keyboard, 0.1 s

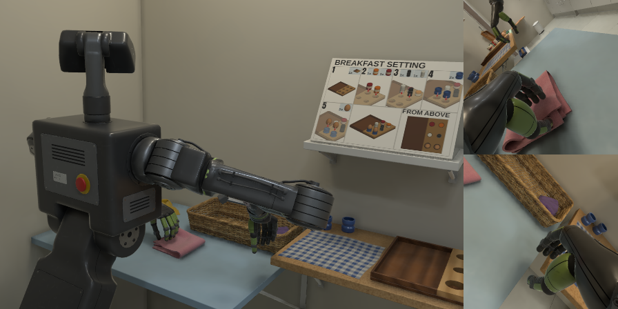R 92 584 1293, 0 100 1, 30 -1 95, 45, tips 15 16 125, 21 77 125, 4 77 125, -12 77 121, -27 79 109. L -234 670 1532, 20 97 -17, -71 26 65, 36, tips 15 -22 124, 21 -72 125, 4 -72 125, -13 -73 122, -28 -75 109. Base. Camera 707, 1 23 97, 100 -2 0

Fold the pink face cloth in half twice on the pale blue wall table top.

L> d1 f3
